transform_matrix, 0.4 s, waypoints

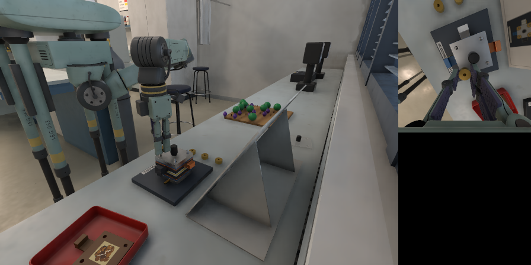R 578 -29 121, 0 0 -100, 94 -35 0, 24. Base. Camera 953 -372 386, -52 75 -42, 82 57 -1
matrix: 0.347 0.938 -0.003 0.578 0.938 -0.347 0.000 -0.029 -0.001 -0.003 -1.000 0.121; gripper: 0.024
base: 0.000 0.000 0.000

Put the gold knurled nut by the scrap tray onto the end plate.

matrix: 0.347 0.938 -0.003 0.578 0.938 -0.347 -0.001 -0.029 -0.002 -0.002 -1.000 0.112; gripper: 0.014
